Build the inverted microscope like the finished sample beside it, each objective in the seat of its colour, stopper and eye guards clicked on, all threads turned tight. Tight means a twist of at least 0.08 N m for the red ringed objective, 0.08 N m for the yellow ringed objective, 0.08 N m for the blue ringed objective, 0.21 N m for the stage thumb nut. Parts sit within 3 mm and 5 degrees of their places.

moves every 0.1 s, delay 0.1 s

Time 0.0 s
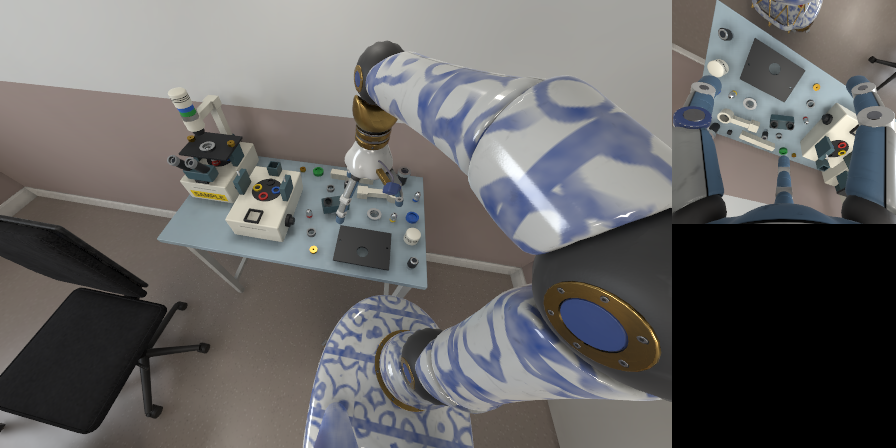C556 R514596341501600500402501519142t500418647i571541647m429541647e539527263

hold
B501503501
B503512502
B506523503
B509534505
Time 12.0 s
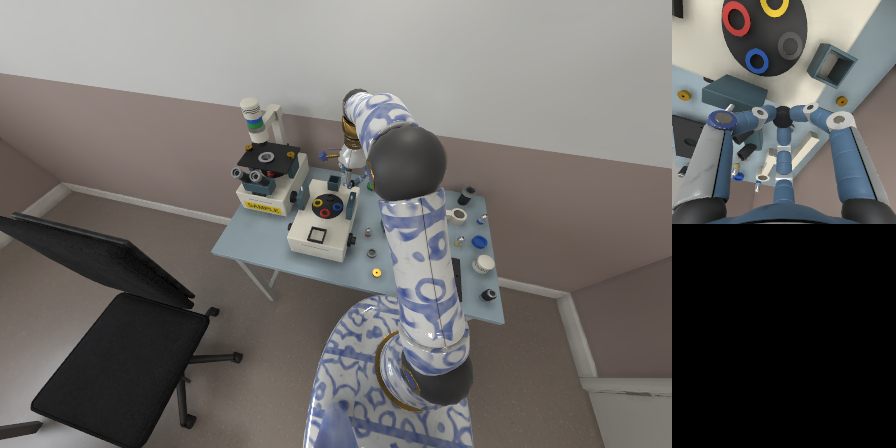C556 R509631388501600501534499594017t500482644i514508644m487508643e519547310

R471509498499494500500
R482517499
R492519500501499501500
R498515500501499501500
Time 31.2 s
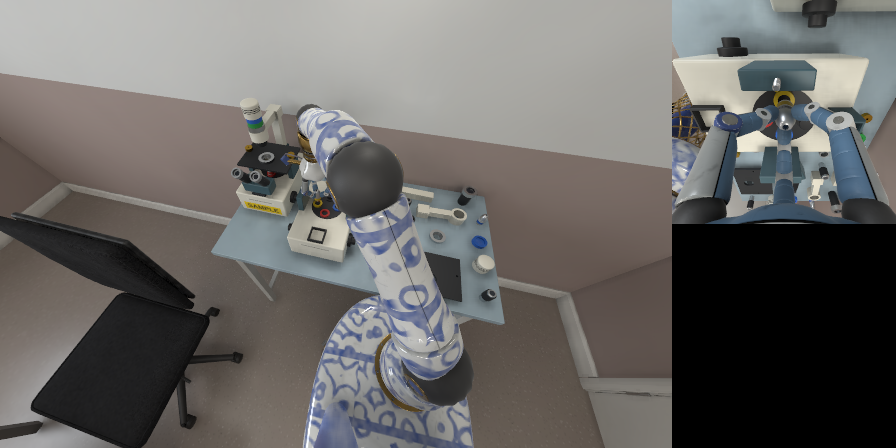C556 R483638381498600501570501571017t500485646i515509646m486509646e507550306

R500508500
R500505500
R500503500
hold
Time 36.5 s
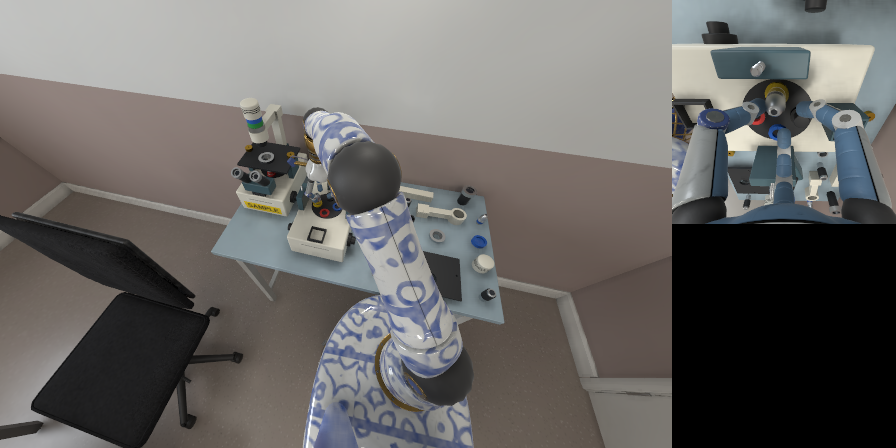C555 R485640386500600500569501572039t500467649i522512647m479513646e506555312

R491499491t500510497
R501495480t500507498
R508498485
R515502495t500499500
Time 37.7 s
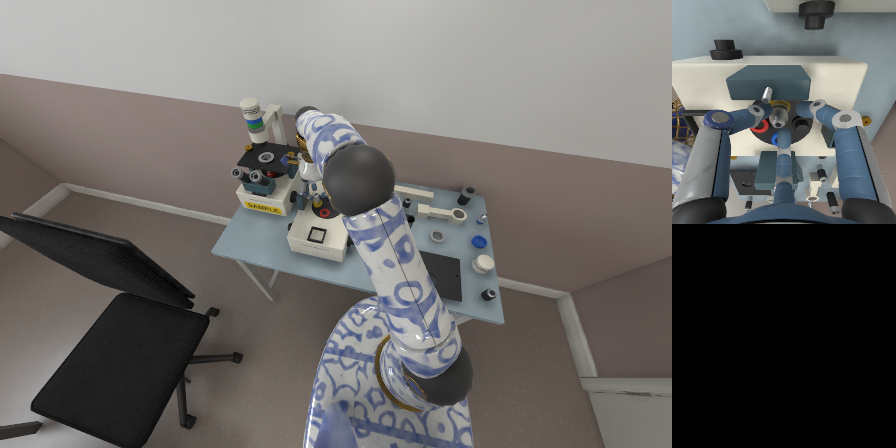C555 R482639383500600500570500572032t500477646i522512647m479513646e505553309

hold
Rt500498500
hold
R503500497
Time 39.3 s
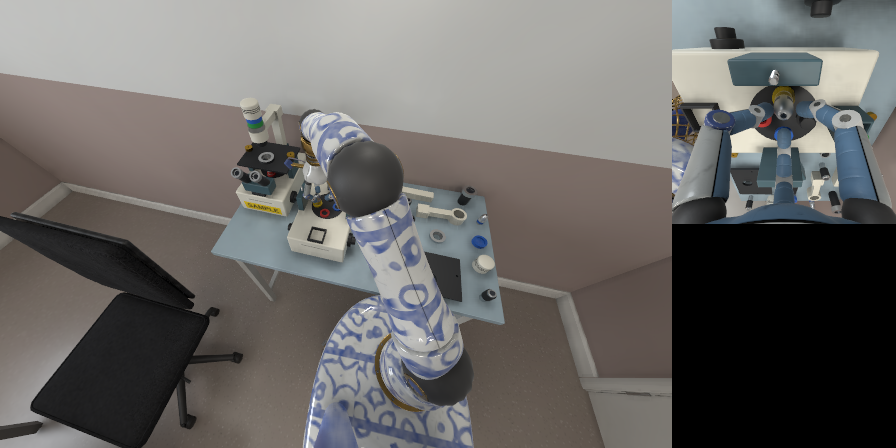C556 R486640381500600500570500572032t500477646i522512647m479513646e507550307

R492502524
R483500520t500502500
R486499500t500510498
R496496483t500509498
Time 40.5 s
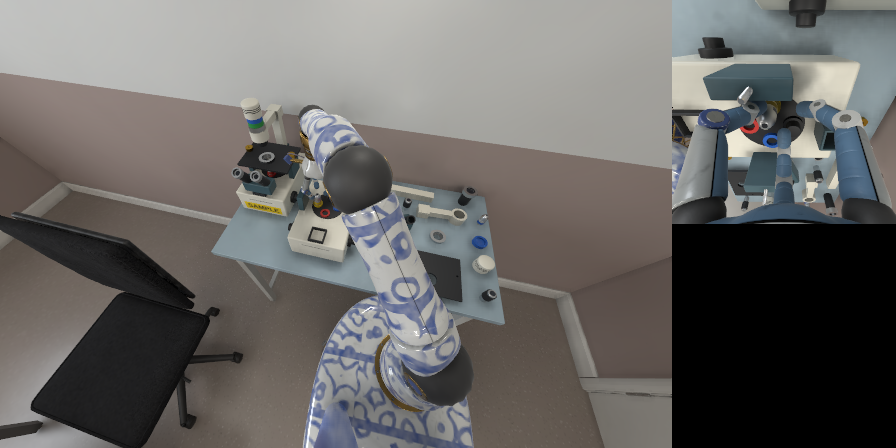C556 R484641386500600499570500572036t500471648i522512647m479513646e506555311

R505496481
R512501491t500501500
R517503500t500498501
R509503510
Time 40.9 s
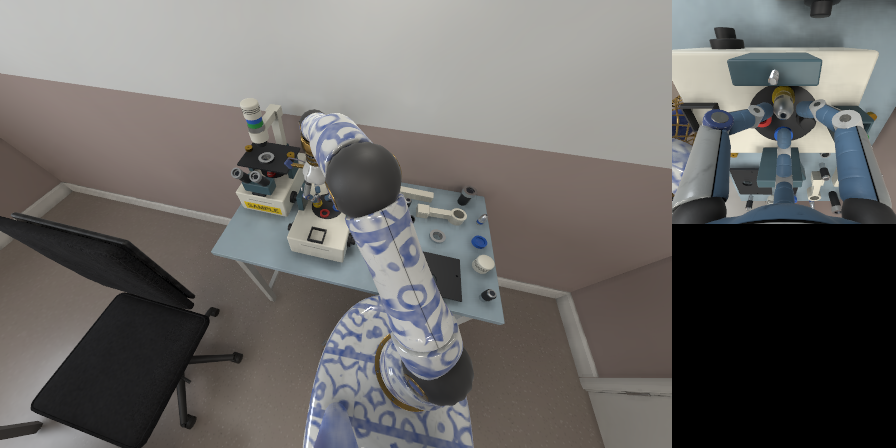C556 R487640381500600500570500572033t500476646i522512647m479513646e507550307

R492502523
R482500520
R486500501t500509498
R497497483t500508498
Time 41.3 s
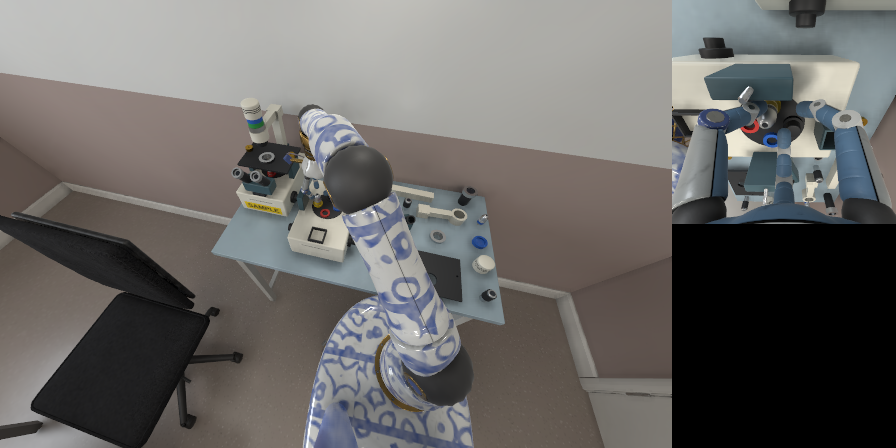C556 R484641386500600499570500572036t500472647i522512647m479513646e506555311

R505496481
R512501491t500501500
R517504500t500498501
R509503511
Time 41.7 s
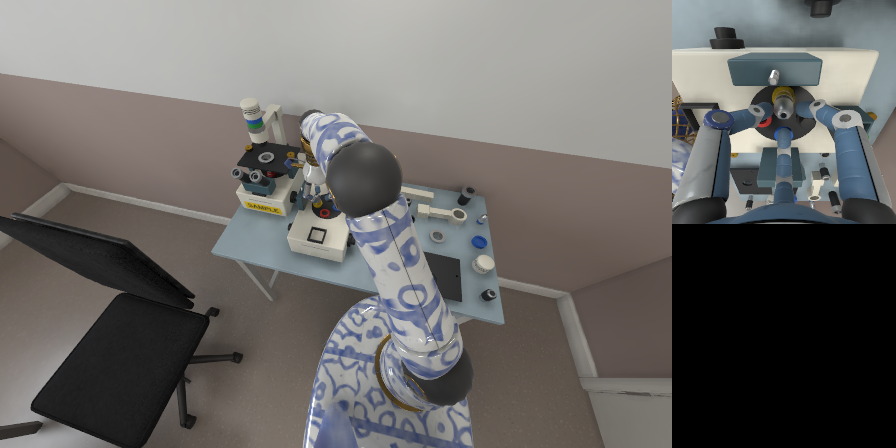C556 R486640381500600500570500572032t500477646i522512647m479513646e507550307

R492501523t500499500
R482500520
R486500501t500510497
R496497483t500509498
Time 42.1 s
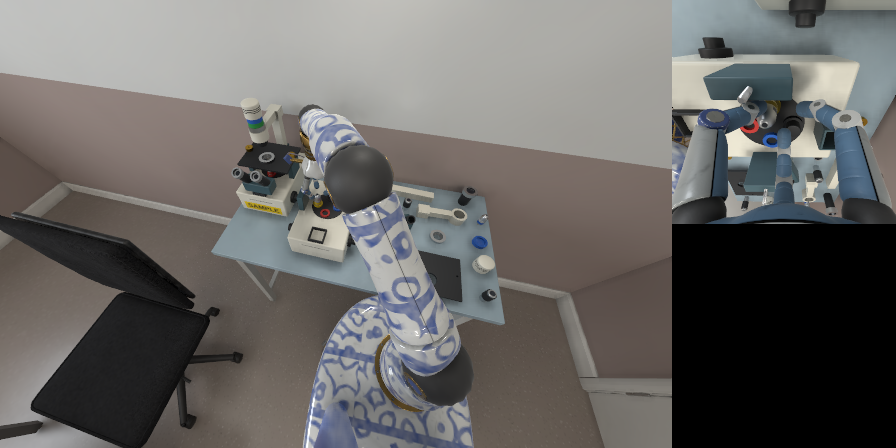C556 R483641385500600499570500572035t500473647i522512647m479513646e505555310

R505496481t500505499
R512500490t500501500
R517503499t500498501
R509504511
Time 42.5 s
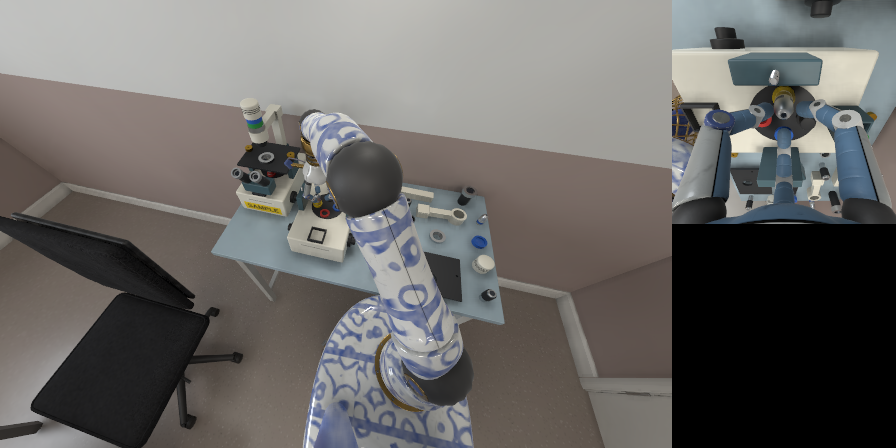C556 R487640381500600500570500572032t500477646i522512647m479513646e507550307

R492502524t500498500
R482500520
R485500502t500509498
R493497487t500508498
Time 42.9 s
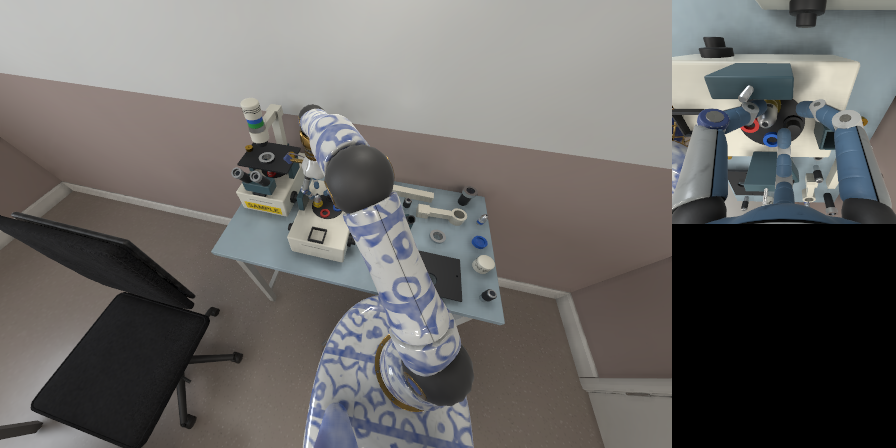C556 R484641386500600499569501572036t500472647i522512647m479513646e506555311

R497496489t500503499e496495491
R499500498t500501500
Rt500499500
hold
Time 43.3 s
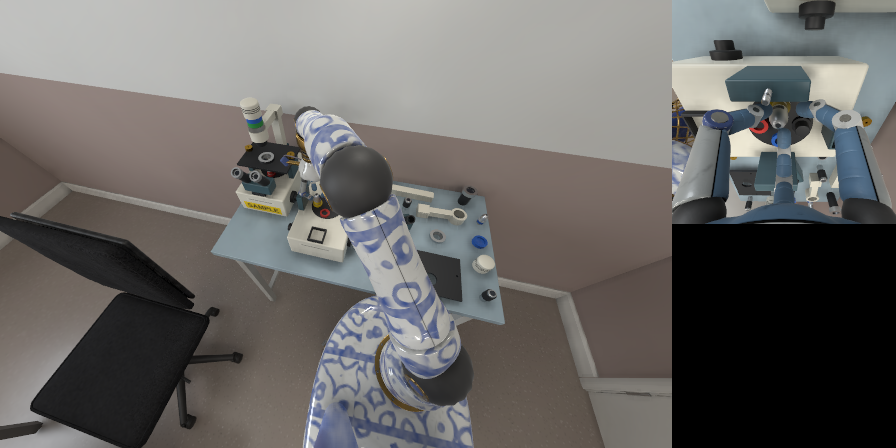C556 R482640383500600500570500572033t500476646i521512647m479513646e504553308

R502499497t500499500
R507500491
R513501492
R518503499
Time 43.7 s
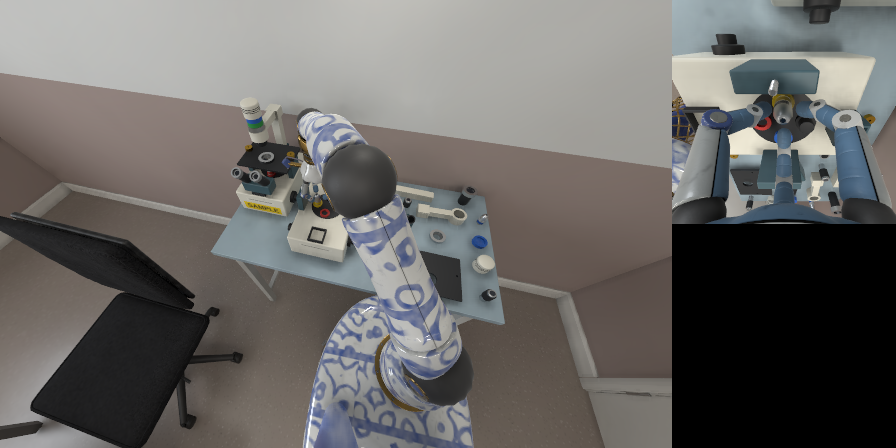C556 R484640381500600500570500572033t500475646i521512647m479513646e505551307

R510503511
R491501523
R482500520
R483500503t500509498
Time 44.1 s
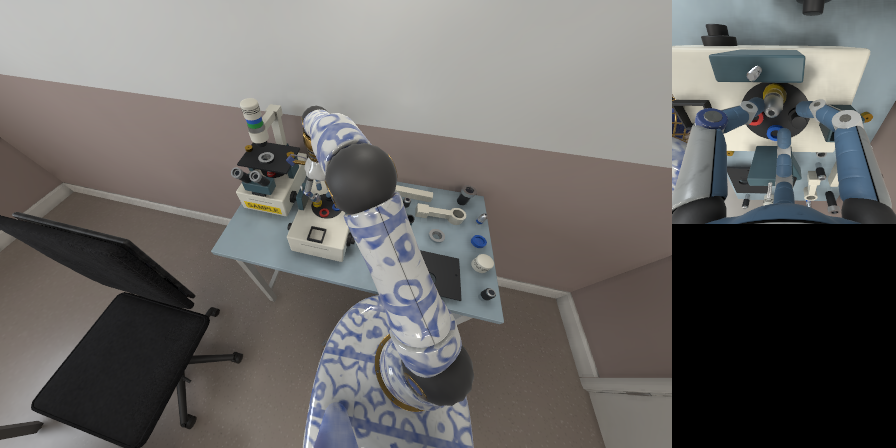C555 R485640386500600499569501572039t500467648i521512647m479513646e506553311

R494498485501497500500t500505498i496498499m504498499
R500498484501489500500t500508497i489494495m511494495
R502502493500485500500t500501500i501500500m499500500
R501501498500488500500t500499501
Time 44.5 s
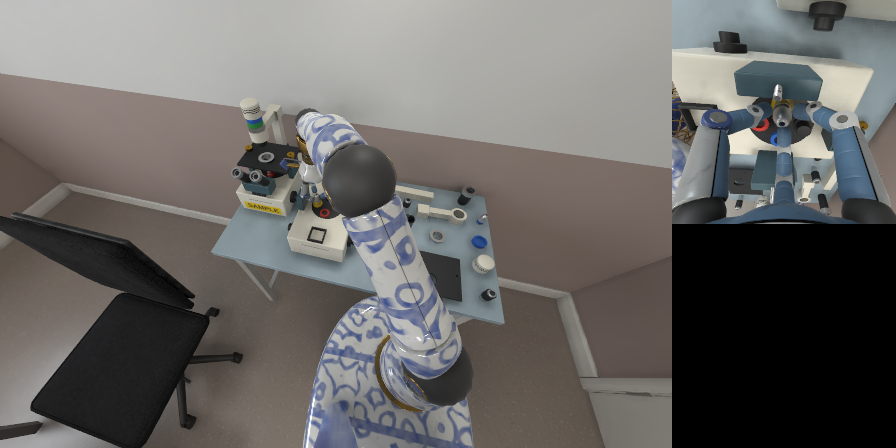C556 R483640382500600500561500579022t500478645i515509644m485509644e505552308

R500499499500493500500
R500500500500497500500i502502501
hold
hold
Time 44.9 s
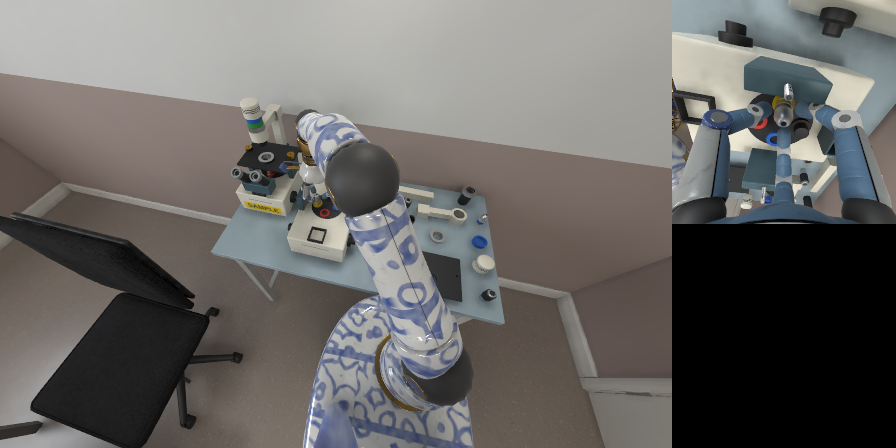C556 R483640381500600500554500584032t500476646i521512646m479512646e506551308

Rt500504500i496498500m504498500
Ri496497500
Rt500504500i496497500
Rt500504500i496497500m504498500
Rt500504500i496497500
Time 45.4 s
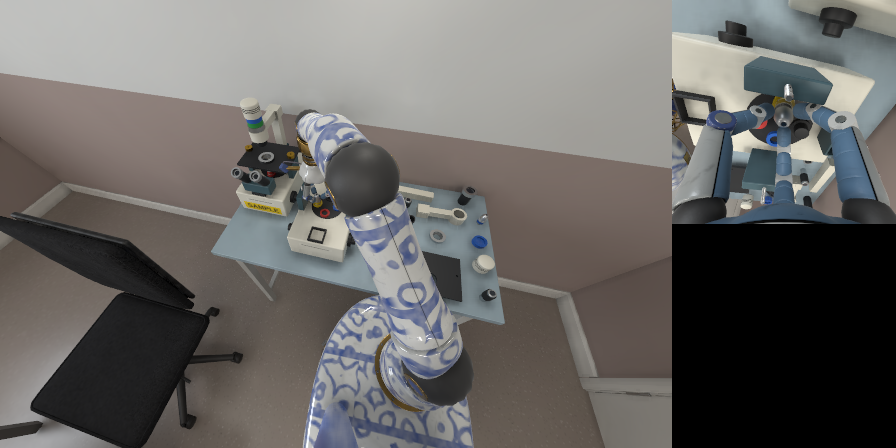C556 R483640381500600500554500584024t500480646i517510647m483510646e506551308

Rt500504500i496498500m504498500
Rt500502499i496498498m504498498
Rt500509495i487493492m512493493
Rt500515492i479488487m520488488
Rt500517491i478487485m521488486
R500499500500507500500t500516492i479488486
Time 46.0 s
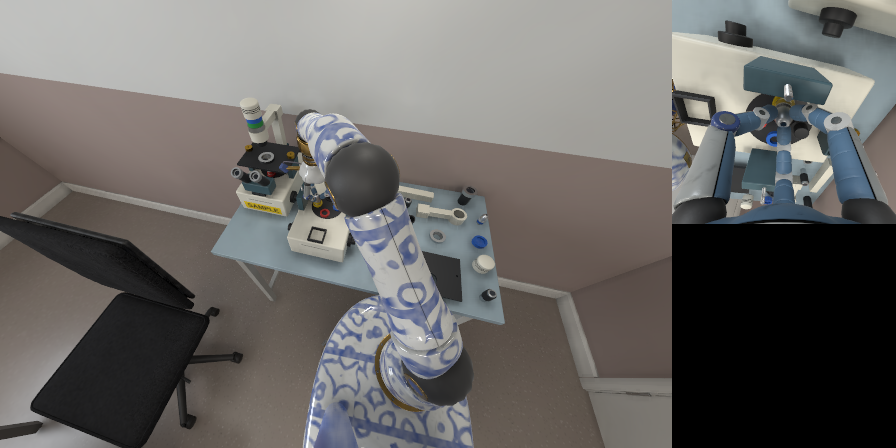C556 R483640381500600500554500584017t500483646i514508646m485509646e506551308

R500499500500520500500m520488487
R500499500500529500500
R500499500500532500500m518487488
R500500500500525500500i477492486m517485488
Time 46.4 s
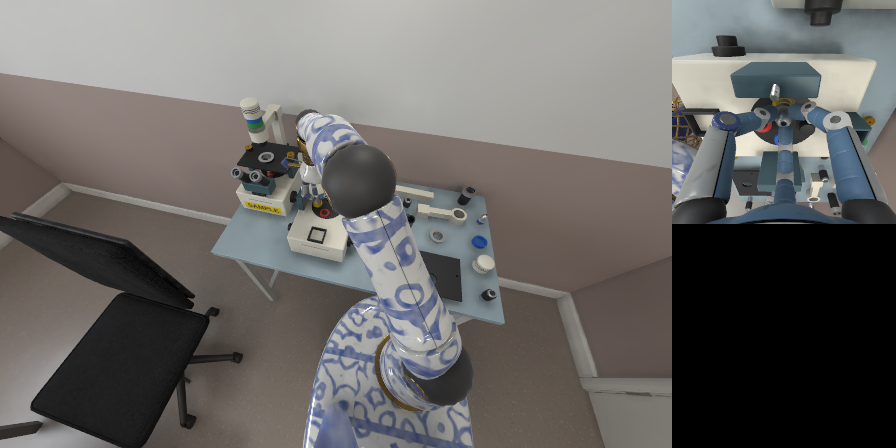C556 R483640381500600500573500568015t500484645i515505646m488510645e505552307

hold
R500500501500503500500i475495486m514483488
hold
Ri474496486m513482488
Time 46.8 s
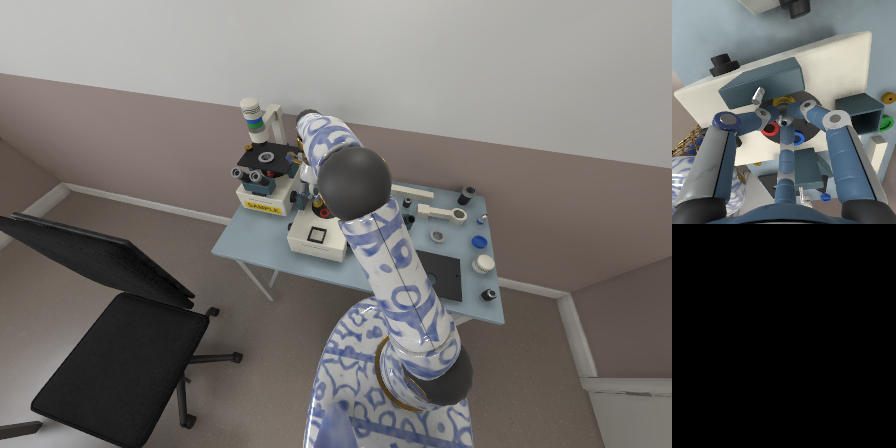C556 R483640381500600500587500549015t500485645i515504646m489511645e504552307

R500500500500504500500
R500500500500511500500
R500500500500512500500i474497486m513481488
R500500500500507500500
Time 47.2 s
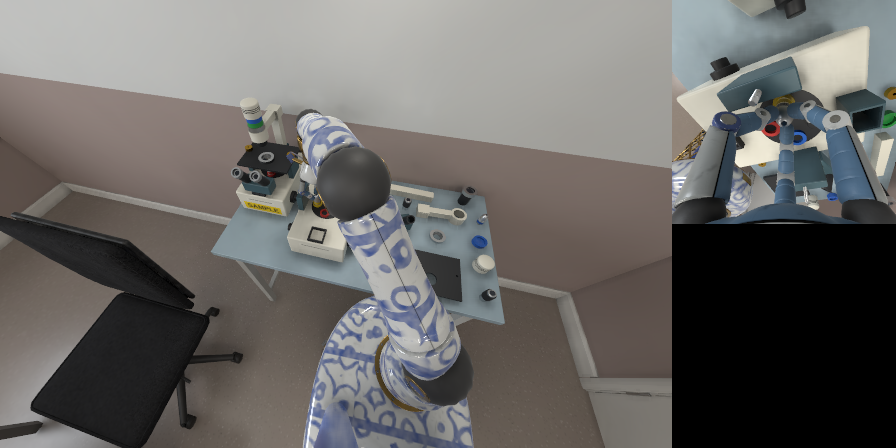C556 R483640381500600500590500543015t500485645i515504646m489511645e503552306

Rt501514492i474498486m513479488
hold
hold
R500500500500495499500t500507497i488497495m508491495
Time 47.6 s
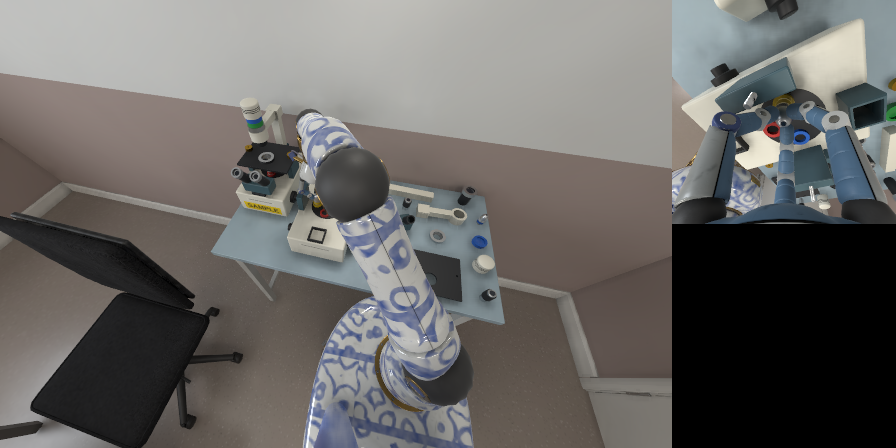C556 R483640381500600500593500538014t500485645i514504645m489511645e503552306

R500500499500490500500t500499500i501500500m501500500
R501501499500493500500t500499500m499500500
Rt500498500i501501500m499500500
R500501500t500498500i501501500m498501500
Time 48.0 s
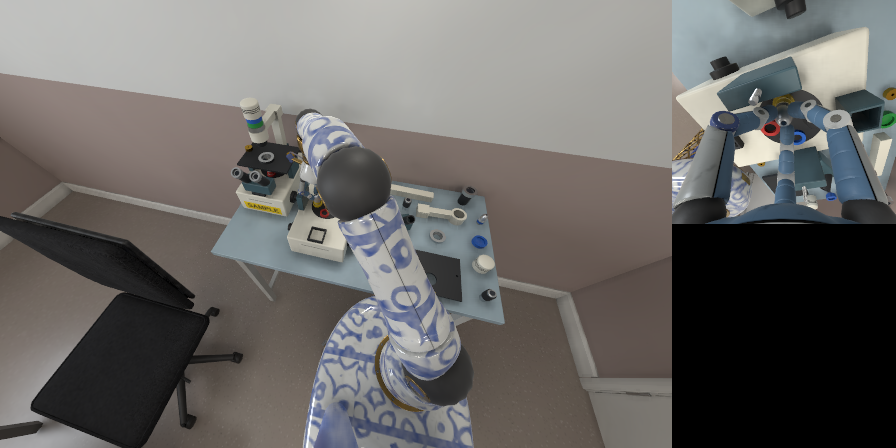C556 R483640381500600500589500546018t500483645i516504646m488512646e503552307

R500500500500500500500t500498500i501502500m497501500
Rt500494501i505506500m494501500
R500500500i506508500m494500500
Ri504506501m495500501
Ri501503501
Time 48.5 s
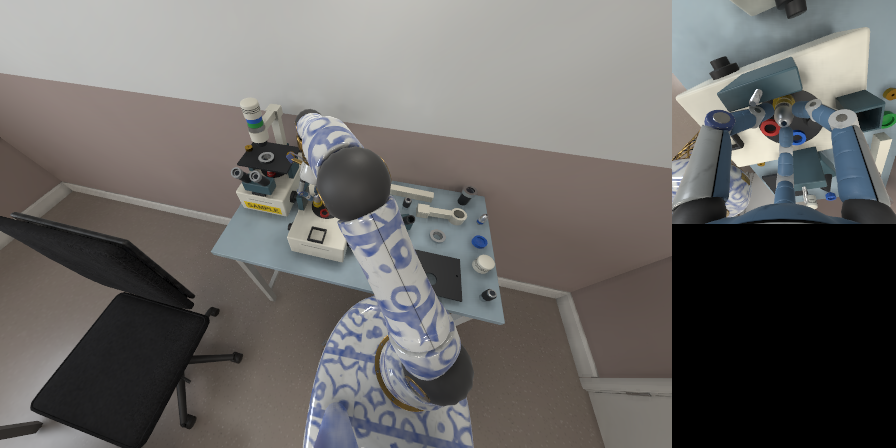C556 R483640381500600500589500546029t500477646i520509646m482513646e503552307

Rm498500501
Rt500499501
Rt500498501
hold
R500499500
R500493500
R500484500
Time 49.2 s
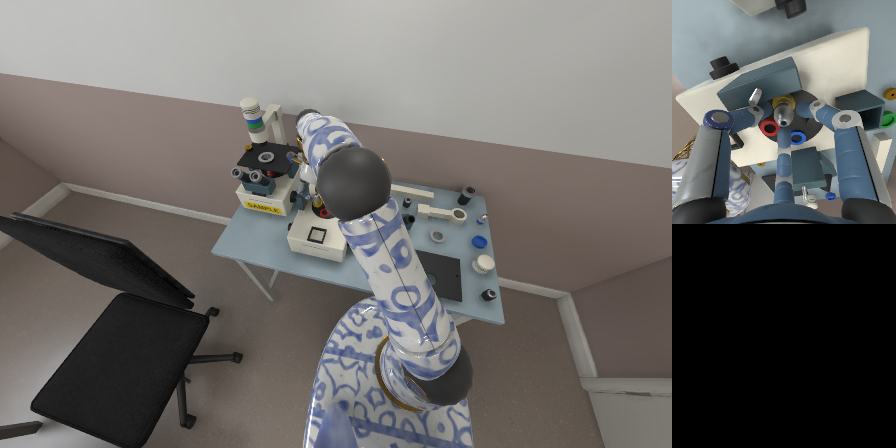C556 R483640381500600500589500546033t500475647i521512647m479513647e503552307

R501471500
R503462500t500501500
R509463500
R518471499500501500500t500498500i502501500m497501500
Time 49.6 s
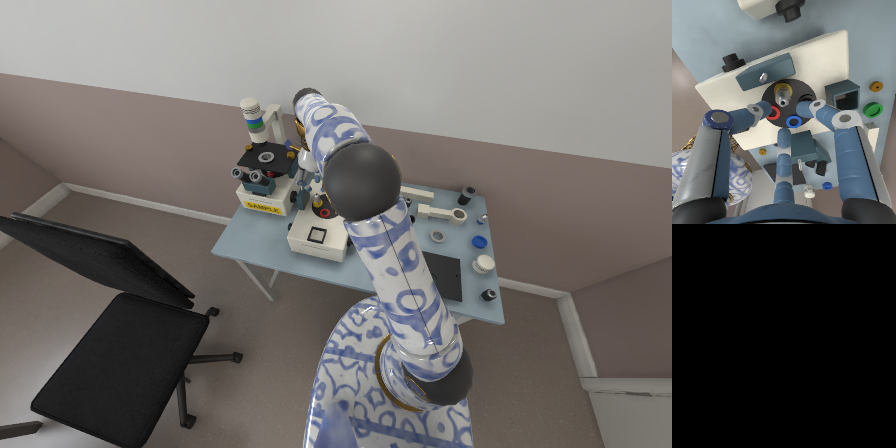C556 R484626382500600500589500546033t500475647i521512647m479513647e506549304

R530485499499502500500t500497500i503502500
R540497500499503500500m497501500
R546505500500503500500e513491496
R550509499500504500500
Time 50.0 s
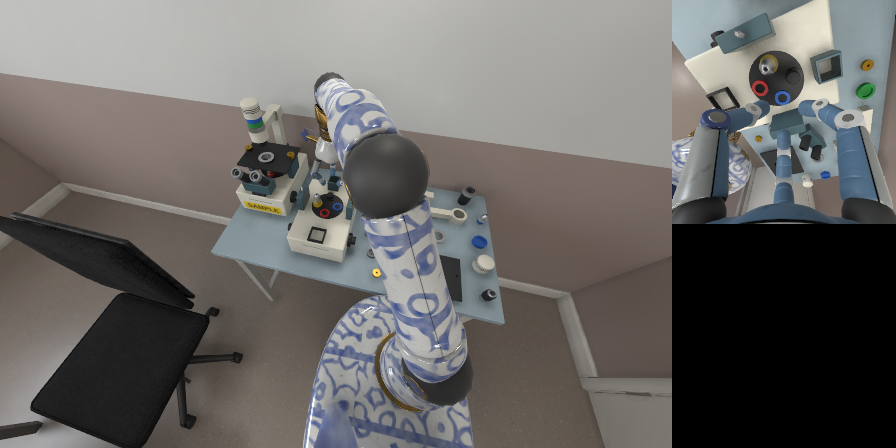C556 R498621381500600500590500543039t500473647i524514647m476514647e512545302

R551510499500504499500
R551510500500504499500
R551511499500504500500
R551511499500503500500
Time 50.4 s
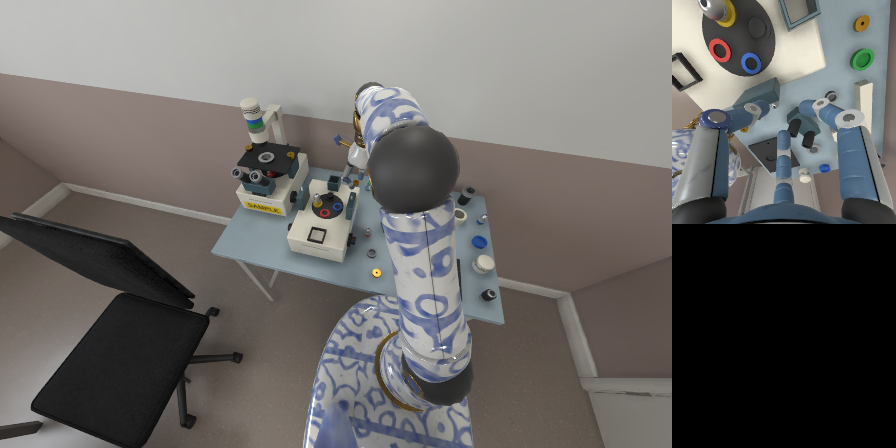C556 R521626381500600500593500538040t500473647i524514647m476514647e518542302

R551510499500503499500
R551510500500504499500
R551511500500504500500
R551511500500504500500
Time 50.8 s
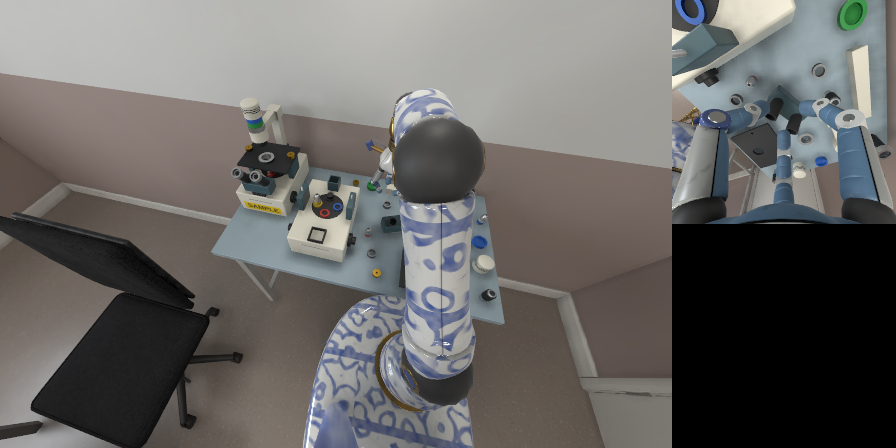C556 R546632380499600500595501532040t500473647i524514647m476514647e528542306

R551511499500504499500
R550511499501503499500
R551510499501503499500
R551510499500504500500
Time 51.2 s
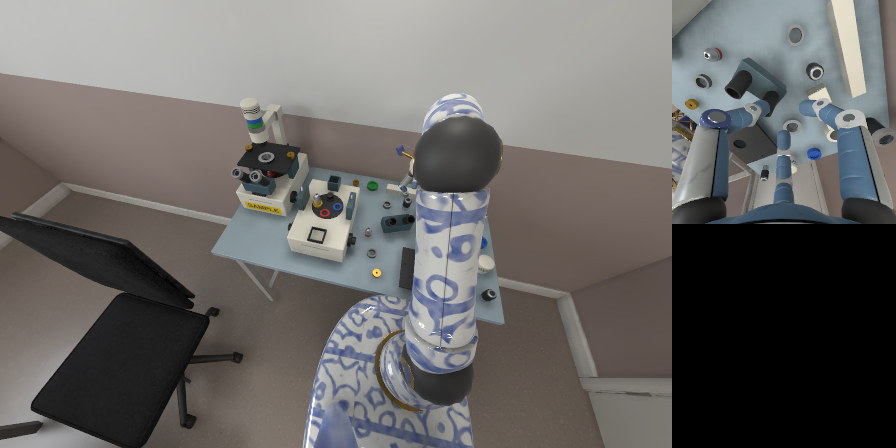C556 R566636380500600500596500528040t500473647i524514647m476514647e534544309

R551511500500504500500e519513516
R551511500500504499500
R550510499500504499500
R551511499501503500500
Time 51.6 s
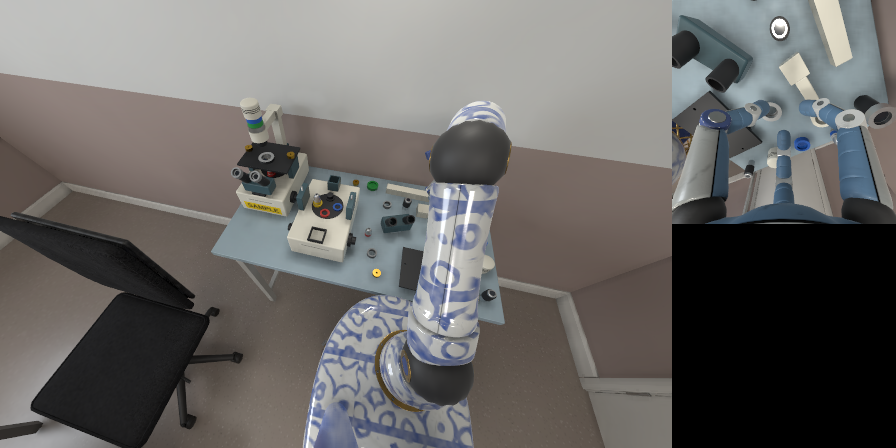C556 R589641379500600499598500522040t500473647i524514647m476514647e543549316

R551511499501503500500
R551511499500504499500
R551511500500504499500
R551511499501504499500
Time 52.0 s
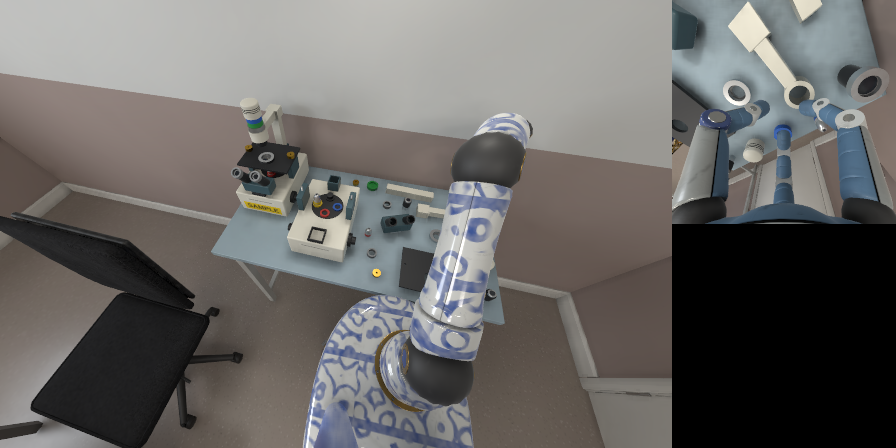C556 R611646378500600499599501516040t500473647i524514647m476514647e556557322

R549510499501503499500
R545510499501503500500
R536511500500503500500
R525511500
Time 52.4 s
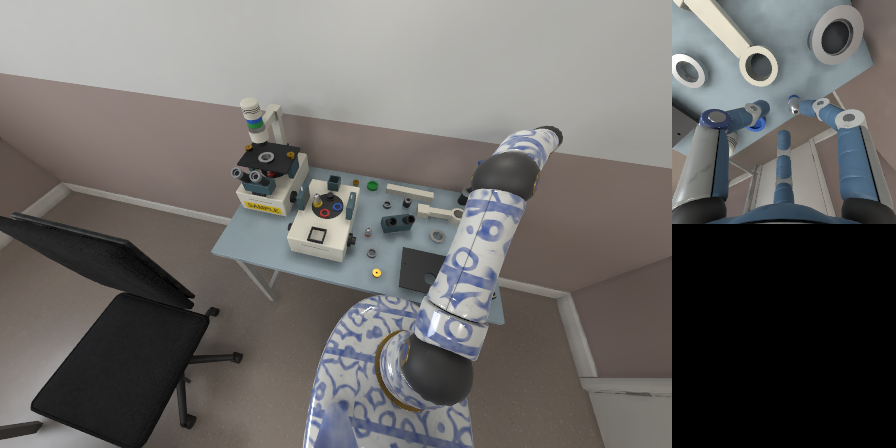C556 R632650378499600500599501511040t500473647i524514647m476514647e571569325

R512509500
R503507500
R500505500
hold
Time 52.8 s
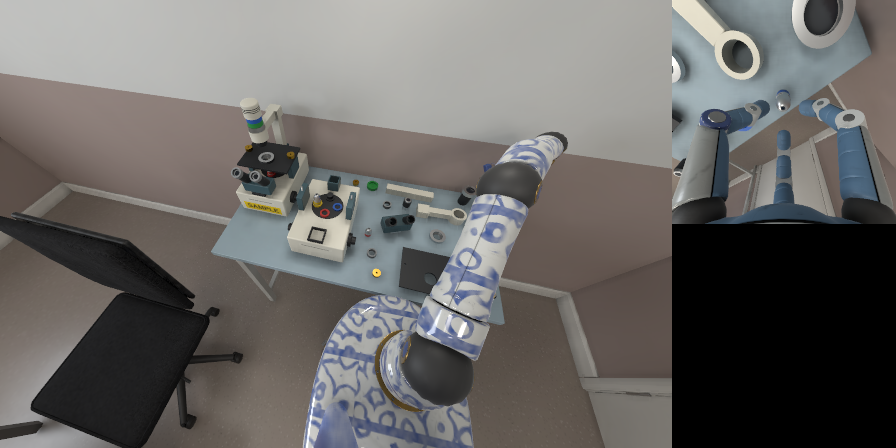C556 R637654378500600499599500511040t500473647i524514647m476514647e577575326

R500501500
hold
hold
hold
R501508497
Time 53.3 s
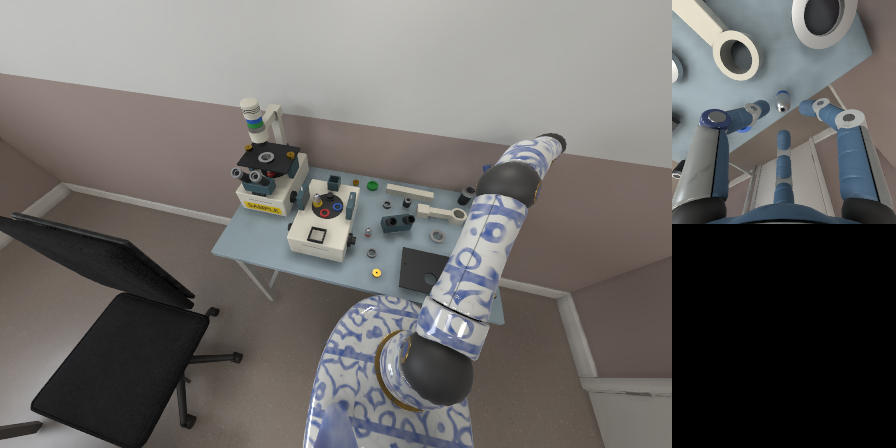C556 R637655378500600500599500511040t500473647i524514647m476514647e576575326

R502516495
R501520496500501500500
R501521498t500501500i499499500m501500500
R500517499i498499500m502499500
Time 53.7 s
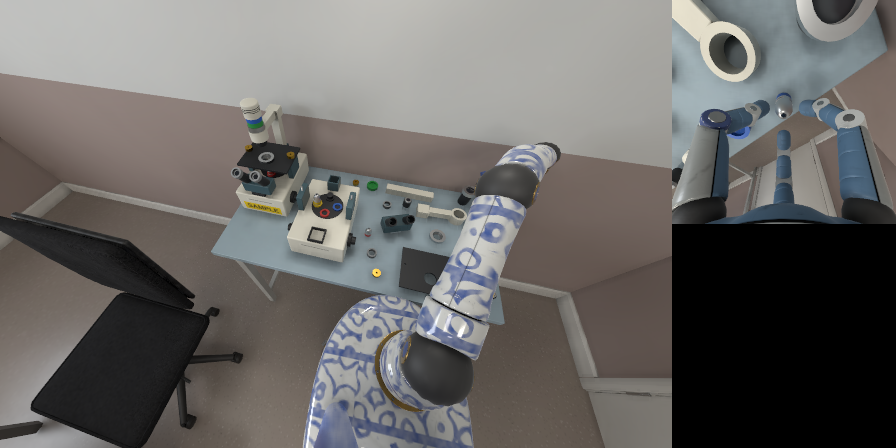C556 R637662376500600500600500510040t500473647i524514647m476514647e577576327

R500511499
R500504500
hold
Rt500504500i497498500m503498500
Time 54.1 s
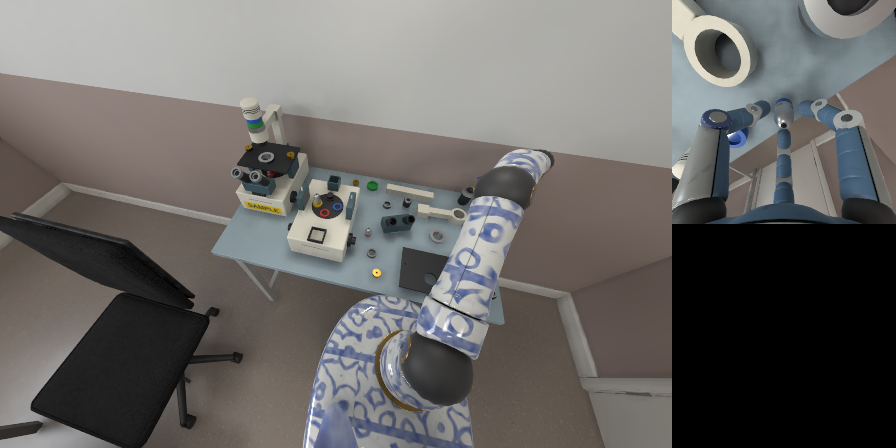C556 R637666376500600500600500510036t500473647i523513647m478513647e577578327

Rt500506500i495497500m505497500
Rt500506500
R500500500t500506500i495497500m505497500
Rt500506500i495497500m505497500
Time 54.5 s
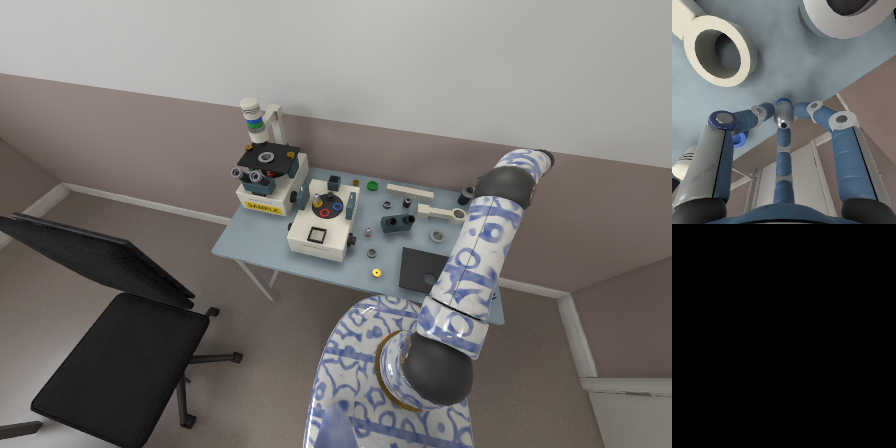C556 R637666376500600500600500510026t500480647i518511647m482510647e577578327

Rt500506500i495497500m505497500
Rt500505498i494496497m506497497
Rt500514492i482489489m518490489
Rt500523486i472483479m528484479
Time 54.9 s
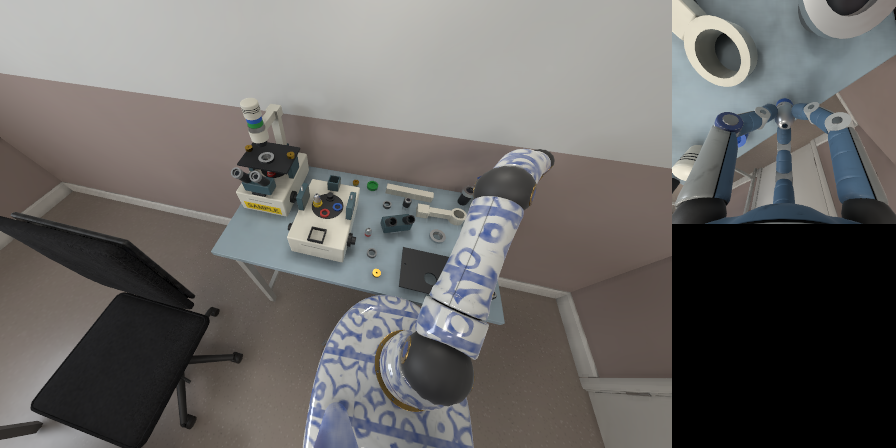C556 R637666376500600500600500510019t500483647i516509647m485509647e577578327

Rt500525484i469482476m530482477
Rm529483478
Rt500524486
Rt500523486
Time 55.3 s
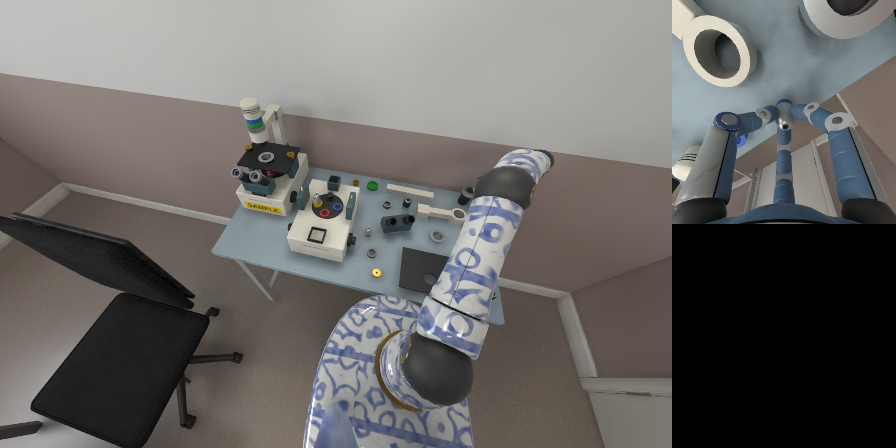C556 R637666376500600500600500510017t500485646i515509646m486509646e577578327

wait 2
R499493500
R497485500500499500500
R487478500500495500500
R476474499500491500500e478475497
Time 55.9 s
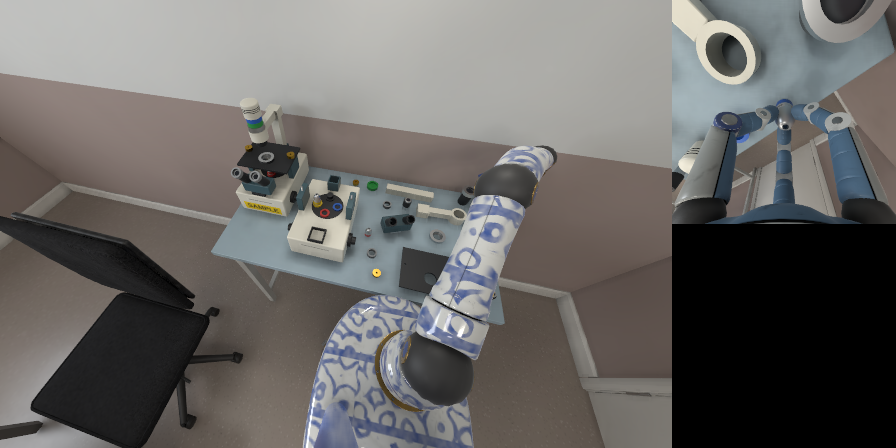C556 R635661376500600500599500513017t500485646i515509646m486509646e575574326

R463475500500487500500
R454480500500483500500
R450482500500481500500
R449482499499482500500
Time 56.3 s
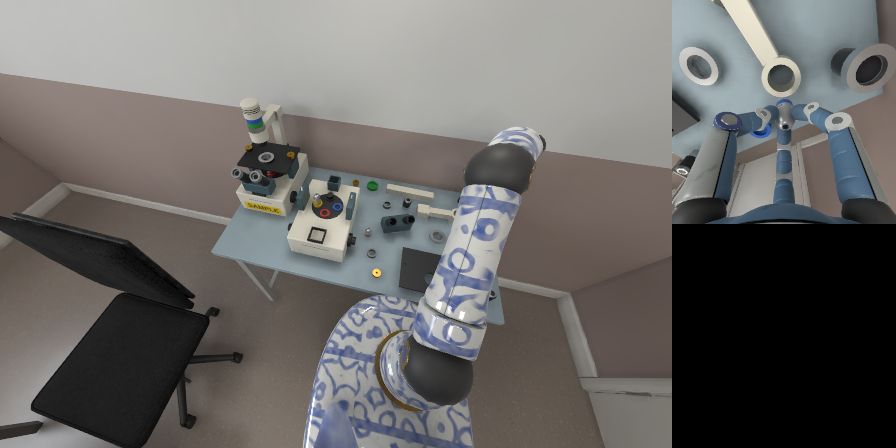C556 R619652376500600501594499533017t500485646i515509646m486509646e565564324

R449482499499482500500
R450482500499482501500
R450482500499482501500
R449482500500481501500
